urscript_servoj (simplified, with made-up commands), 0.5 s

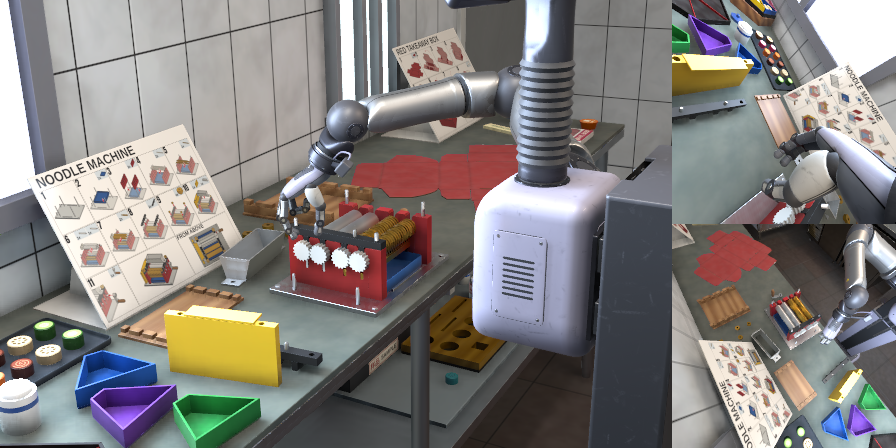R joints 124 53 62 111 -88 -57 33, 500 -116 168, -11 -4 -99, 91 40 -11, 27, tips 12 20 104, 20 59 105, 6 59 105, -8 34 55. Torso joints 771. Base. Camera -327 1066 714, 51 -79 -35, -85 -53 -3
servoj([2.1618, 0.9336, 1.0881, 1.9331, -1.5287, -1.0011, 0.5771])
rq_move(171)
set_thumb([0.012, 0.020, 0.104])
set_index([0.020, 0.059, 0.105])
set_middle([0.006, 0.059, 0.105])
set_ring([-0.008, 0.034, 0.055])
set_torso([0.771])
set_base([0.000, 0.000, 0.0000])

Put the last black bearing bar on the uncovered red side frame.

servoj([2.1935, 0.6883, 1.0792, 1.9331, -1.6173, -1.1663, 1.2503])
rq_move(170)
set_thumb([0.012, 0.019, 0.104])
set_base([0.000, 0.000, -0.0001])
